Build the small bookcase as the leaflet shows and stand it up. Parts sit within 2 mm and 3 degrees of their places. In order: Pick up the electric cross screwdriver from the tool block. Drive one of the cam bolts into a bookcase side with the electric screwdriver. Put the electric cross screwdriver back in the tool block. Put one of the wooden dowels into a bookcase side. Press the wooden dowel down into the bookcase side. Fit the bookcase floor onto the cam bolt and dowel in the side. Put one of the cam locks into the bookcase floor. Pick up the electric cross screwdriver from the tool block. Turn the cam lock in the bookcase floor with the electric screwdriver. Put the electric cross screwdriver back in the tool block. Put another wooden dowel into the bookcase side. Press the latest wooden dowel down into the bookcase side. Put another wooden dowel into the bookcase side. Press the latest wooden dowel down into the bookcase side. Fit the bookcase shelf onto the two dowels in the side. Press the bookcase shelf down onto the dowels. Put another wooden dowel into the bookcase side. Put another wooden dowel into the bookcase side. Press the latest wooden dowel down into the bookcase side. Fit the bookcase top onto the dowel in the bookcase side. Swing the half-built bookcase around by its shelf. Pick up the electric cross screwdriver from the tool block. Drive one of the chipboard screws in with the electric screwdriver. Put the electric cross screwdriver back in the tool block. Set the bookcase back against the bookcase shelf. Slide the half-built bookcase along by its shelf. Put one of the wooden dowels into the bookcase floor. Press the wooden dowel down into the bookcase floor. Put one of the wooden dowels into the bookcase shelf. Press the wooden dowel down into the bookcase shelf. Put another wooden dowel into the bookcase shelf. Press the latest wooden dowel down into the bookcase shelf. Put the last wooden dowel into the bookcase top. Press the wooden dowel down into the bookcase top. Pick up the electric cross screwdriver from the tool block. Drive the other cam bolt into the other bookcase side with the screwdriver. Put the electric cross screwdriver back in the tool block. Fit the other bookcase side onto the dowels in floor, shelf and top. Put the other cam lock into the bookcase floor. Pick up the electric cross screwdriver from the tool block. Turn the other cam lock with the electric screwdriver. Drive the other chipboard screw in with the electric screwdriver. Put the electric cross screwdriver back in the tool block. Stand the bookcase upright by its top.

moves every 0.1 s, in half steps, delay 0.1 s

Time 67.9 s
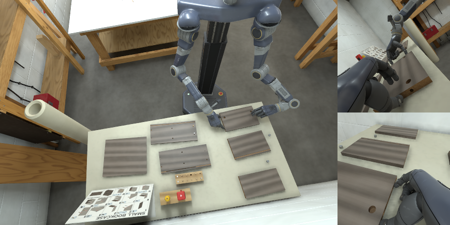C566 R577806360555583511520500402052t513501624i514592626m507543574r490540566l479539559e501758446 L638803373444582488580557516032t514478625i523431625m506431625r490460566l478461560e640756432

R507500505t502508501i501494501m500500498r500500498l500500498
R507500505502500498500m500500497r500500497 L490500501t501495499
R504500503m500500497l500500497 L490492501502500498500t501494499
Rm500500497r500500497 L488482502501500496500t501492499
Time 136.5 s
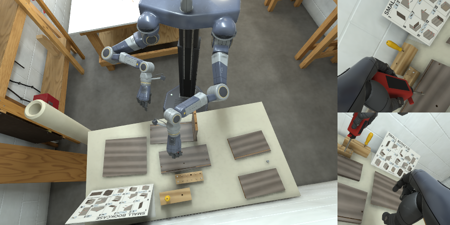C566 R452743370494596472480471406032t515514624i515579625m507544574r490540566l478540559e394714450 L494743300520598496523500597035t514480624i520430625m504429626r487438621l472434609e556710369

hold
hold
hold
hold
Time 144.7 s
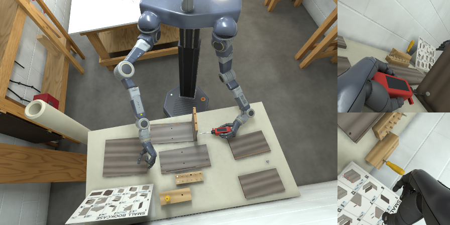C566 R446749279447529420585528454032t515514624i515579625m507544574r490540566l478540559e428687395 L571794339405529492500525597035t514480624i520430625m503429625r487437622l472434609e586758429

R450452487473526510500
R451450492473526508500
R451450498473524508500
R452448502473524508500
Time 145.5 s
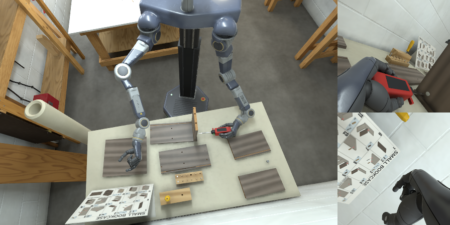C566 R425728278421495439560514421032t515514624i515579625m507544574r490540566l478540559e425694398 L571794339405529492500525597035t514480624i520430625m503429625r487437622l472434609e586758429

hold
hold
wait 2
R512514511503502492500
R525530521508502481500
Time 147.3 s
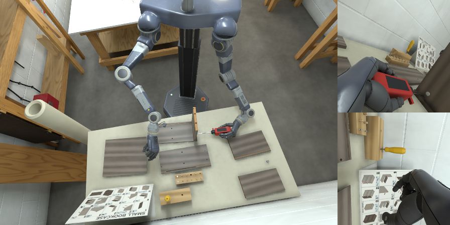C566 R453762297439566456554493416032t515514624i515579625m507544574r490540566l478540559e424704400 L571794339405529492500525597035t515480624i520430625m503429625r487438622l472434609e586758429

R543538535514506466500
R541538535516508466500
R543536535516508468500
R543534535514506468500e504520503
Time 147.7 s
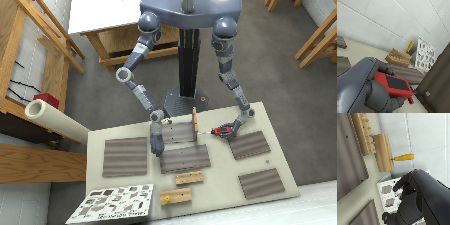C566 R463772305456584467546490412032t515514624i515579625m507544574r490540566l478540559e424709402 L571794339405529492500525597035t515480624i520430625m503429625r487438622l472434609e586758429

R543534535514506466500e501518506
R541532535516508466500
R541530535516508466500
R543528533514506466500
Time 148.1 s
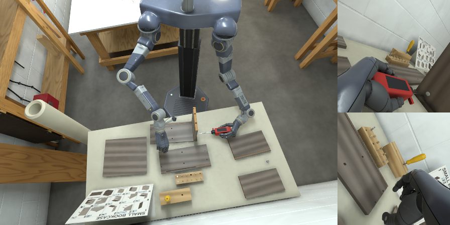C566 R474780312478595479539489409032t515514624i515579625m507544574r490540566l478540559e424714404 L571794339405529492500525597035t515480624i520430625m503429625r487438622l472434609e586758429

R543526533514506466500
R543524533514508468500
R543524533514508468500
R543522533514508466500e504524514
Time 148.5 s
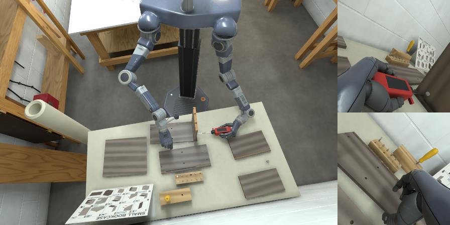C566 R485786319502599490531490405032t515514624i515579625m507544574r490540566l478540559e424721407 L571794339405529492500525597035t515480624i520430625m503429625r487438622l472434609e586758429

R541520533512508466500e502524516
R538518531512508466500
R540518531511508464500
R540516529511508464500
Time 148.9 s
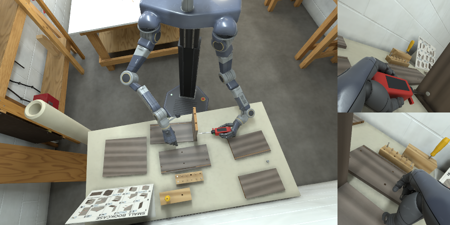C566 R495791326527596498522492403032t515514624i515579625m507544574r490540566l478540559e425727412 L571794339405529492500525597035t515480624i520430625m503429625r487438622l472434609e586758429

R540514529512508466500
R538512527510508466500
R536510525509510464500
R536508525509510464500
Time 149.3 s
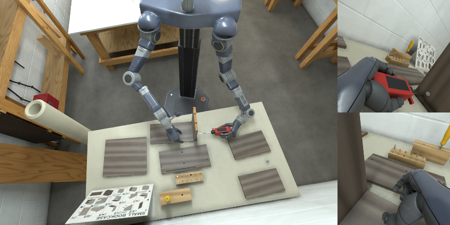C566 R505794332551586503514495401032t515514624i515579625m507544574r490540566l478540559e427734417 L571794339405529492500525597035t515480624i520430625m503429625r487438622l472434609e586758429

R536508525510508466500
R533506524508508467500e518532526
R527504521506508471500
R518502514505508479500
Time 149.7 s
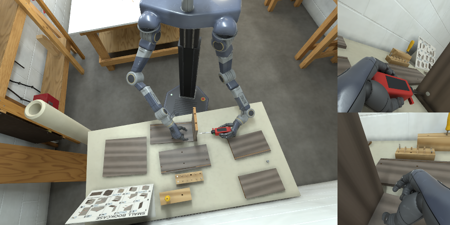C566 R513795336572570504507499400032t515514624i515579625m507544574r490540566l478540559e431742423 L571794339405529492500525597035t515480624i520430625m503429625r487438622l472434609e586758429

R512502511502504488500
hold
hold
hold
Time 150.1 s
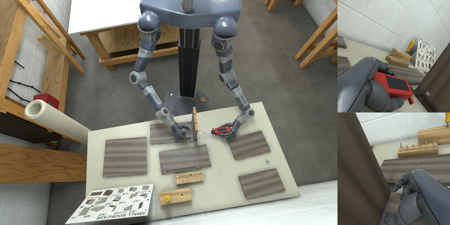C566 R516796338577564503504500400032t515514624i515579625m507544574r490540566l478540559e432744425 L571794339405529492500525597035t515480624i520430625m503429625r487438622l472434609e586758429

R506500503 L488500502500498502500
R515504504500500502500 L476500503498498502500
R517506504 L476500503498498502500
R515506504 L482498502
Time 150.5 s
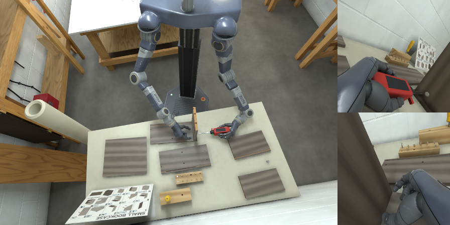C566 R518796338576565503504500400032t515514624i515579625m507544574r490540566l478540559e434744424 L568795339405528491498526597035t515480624i520430625m503429625r487438622l472434609e584759430

R513504504 L486498502
R510500503 L490498501
L492498503
L494496503
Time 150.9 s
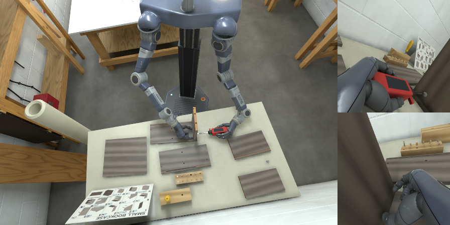C566 R520797338576565503504500400033t514514624i515579625m507544574r490540566l478540559e435744423 L565795339404528490498526597035t515480624i520430625m503429625r487438622l472434609e582759431

Rt501500500 L496498503
Ri500501501 L496500501
Rt502500500
L496500499
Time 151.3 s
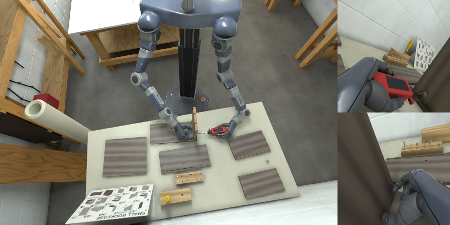C566 R520797338576565503504500400033t514514624i515579625m507544574r490540566l478540559e435744423 L565795339404528491498526597035t514480624i520430625m503430625r487438622l472434609e582759431

L494498501
Ri501501500
R504498503t502501500 L490498503
R508498503 L486498502
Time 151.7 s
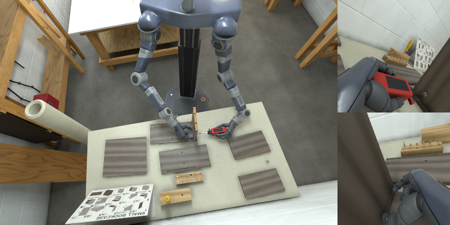C566 R520797338576565503504500400033t514514624i515579626m507544574r490540566l478540559e435744423 L565795339404528491498526597035t514480624i520430625m503430625r487438622l472434609e582759431

R511498505 L484500502
R513498506t503501500 L482500502
R515498508 L480500505
Ri502501500
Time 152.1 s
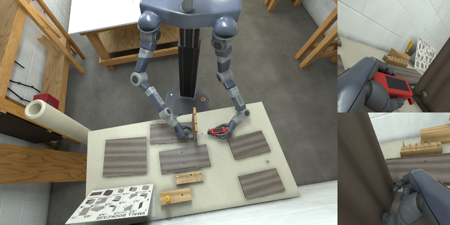C566 R520797337576565502503500400032t514514624i514579625m507544574r490540566l478540559e435743422 L564795339405528490497526597035t514480624i520430625m503430625r487438622l472434609e582759431

R515500510
Rt504500500
Ri503500501
Rt505499501i503499501
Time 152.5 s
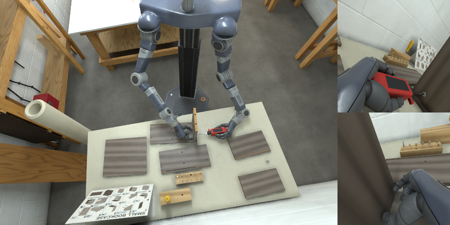C566 R520797337576565502503500400032t514515624i514581625m507544574r490540566l478540559e435743422 L564795339405528489497526597035t514480624i520430625m503430625r487438622l472434609e581759431

hold
hold
Ri503498500
Rt505498500 Lt504452479r503502499
Rt505497500
